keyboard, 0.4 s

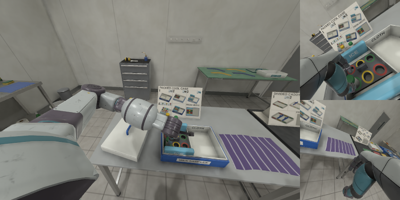R 568 467 -60, 0 100 1, 63 -1 78, 60, tips 22 18 153, 30 98 155, 6 98 155. L 131 594 421, -1 100 -5, -10 -5 -99, 35, tips 21 -29 153, 30 -84 155, 5 -84 154. Base. Head 39 34. Camera 699, 0 56 83, 100 0 0

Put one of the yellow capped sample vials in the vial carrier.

R> x1 L> a1 r15 z2 middle 0 -2 0
